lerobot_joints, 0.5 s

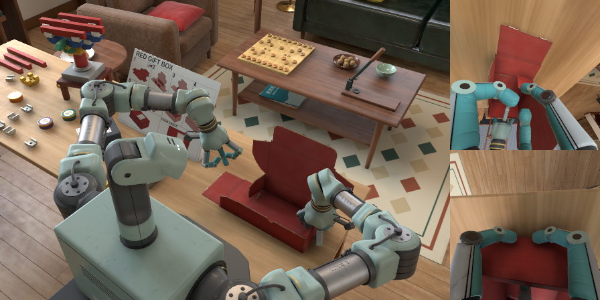R joints 85 30 -102 93 -128 86 70, 553 -147 755, 14 0 -99, -87 48 -13, 33, tips 0 -23 133, 19 11 132, -24 14 133. L joints 95 49 -97 106 -110 78 85, 527 191 871, 18 -28 -94, 65 75 -10, 10, tips 0 0 147, 17 -9 109, -16 -9 109. Torso joints 275. Base. Camera -249 -412 1806, 59 46 -67, 62 -79 0
{"right_j1.pos": 84.7, "right_j2.pos": 30.1, "right_j3.pos": -102.0, "right_j4.pos": 92.7, "right_j5.pos": -128.4, "right_j6.pos": 85.7, "right_j7.pos": 69.8, "right_grip.pos": 23, "right_thumb_x.pos": 0.0, "right_thumb_y.pos": -23.1, "right_thumb_z.pos": 132.6, "right_index_x.pos": 19.3, "right_index_y.pos": 10.7, "right_index_z.pos": 132.3, "right_middle_x.pos": -24.4, "right_middle_y.pos": 13.9, "right_middle_z.pos": 133.0, "left_j1.pos": 94.6, "left_j2.pos": 48.9, "left_j3.pos": -97.2, "left_j4.pos": 105.9, "left_j5.pos": -110.1, "left_j6.pos": 77.5, "left_j7.pos": 84.7, "left_grip.pos": 7, "left_thumb_x.pos": 0.0, "left_thumb_y.pos": -0.3, "left_thumb_z.pos": 146.8, "left_index_x.pos": 16.6, "left_index_y.pos": -9.3, "left_index_z.pos": 108.5, "left_middle_x.pos": -16.4, "left_middle_y.pos": -9.4, "left_middle_z.pos": 108.5, "t1.pos": 275.2, "forward.pos": 0.0, "left.pos": 0.0, "turn_left.pos": 0.0}

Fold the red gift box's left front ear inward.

{"right_j1.pos": 86.6, "right_j2.pos": 31.6, "right_j3.pos": -101.8, "right_j4.pos": 97.1, "right_j5.pos": -128.5, "right_j6.pos": 87.8, "right_j7.pos": 71.5, "right_grip.pos": 23, "right_thumb_x.pos": 0.0, "right_thumb_y.pos": -23.2, "right_thumb_z.pos": 133.1, "right_index_x.pos": 20.4, "right_index_y.pos": 11.1, "right_index_z.pos": 132.1, "right_middle_x.pos": -20.9, "right_middle_y.pos": 12.4, "right_middle_z.pos": 133.0, "left_j1.pos": 94.6, "left_j2.pos": 49.0, "left_j3.pos": -97.2, "left_j4.pos": 106.0, "left_j5.pos": -110.2, "left_j6.pos": 77.5, "left_j7.pos": 84.7, "left_grip.pos": 7, "left_thumb_x.pos": 0.0, "left_thumb_y.pos": -0.3, "left_thumb_z.pos": 146.8, "left_index_x.pos": 16.1, "left_index_y.pos": -10.0, "left_index_z.pos": 108.4, "left_middle_x.pos": -16.8, "left_middle_y.pos": -9.4, "left_middle_z.pos": 108.7, "t1.pos": 275.2, "forward.pos": 0.0, "left.pos": 0.0, "turn_left.pos": 0.0}
